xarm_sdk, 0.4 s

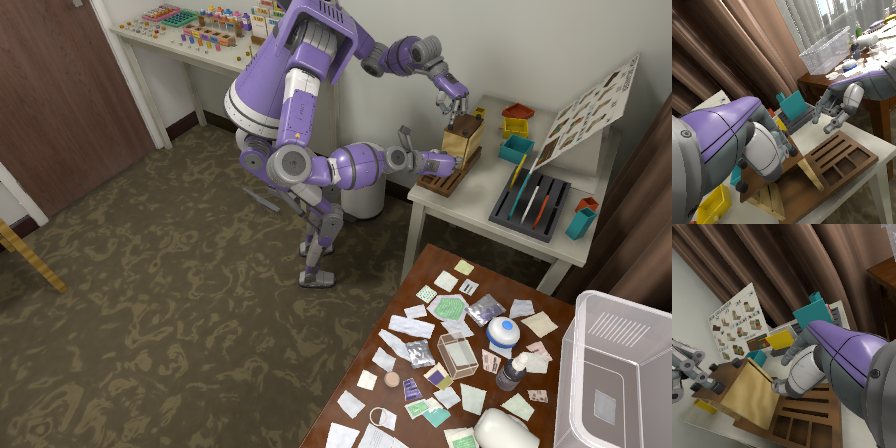R 454 -265 863, 55 73 -40, 80 -60 1, 15, tips 15 26 125, 15 69 125, 7 43 74, -10 40 65. L 471 -162 918, 9 -26 -96, -63 73 -26, 0, tips 21 -44 80, 17 -49 125, 6 -44 74, -10 -41 66. Base. Camera 93 -1183 1590, 1 68 -74, 100 -5 -3
right.set_servo_cartesian([454.1, -264.6, 863.1, 179.1, -66.4, 53.7])
right.set_gripper_position(130)
right.move_thumb(15.5, 26.2, 124.5)
right.move_index(14.8, 68.5, 125.5)
right.move_middle(6.6, 43.3, 73.5)
right.move_ring(-9.9, 40.2, 65.5)
left.set_servo_cartesian([471.4, -161.8, 917.6, -165.1, -5.6, -140.9])
left.set_gripper_position(0)
left.move_thumb(20.9, -44.1, 80.2)
left.move_index(17.0, -48.6, 124.8)
left.move_middle(6.3, -43.5, 74.1)
left.move_ring(-10.4, -40.5, 66.4)
base.move(0.0, 0.0, 0.0)

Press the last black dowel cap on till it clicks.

right.set_servo_cartesian([454.6, -264.8, 862.7, 179.2, -66.4, 53.6])
right.set_gripper_position(134)
right.move_thumb(15.9, 26.6, 124.5)
right.move_index(14.7, 68.8, 125.4)
right.move_middle(6.6, 43.4, 73.8)
right.move_ring(-9.9, 40.4, 64.9)
left.set_servo_cartesian([470.0, -162.3, 926.5, -165.5, -5.3, -140.8])
left.move_thumb(20.9, -44.2, 80.2)
left.move_index(17.1, -47.2, 124.6)
left.move_middle(6.3, -44.0, 74.3)
left.move_ring(-10.4, -40.5, 66.3)
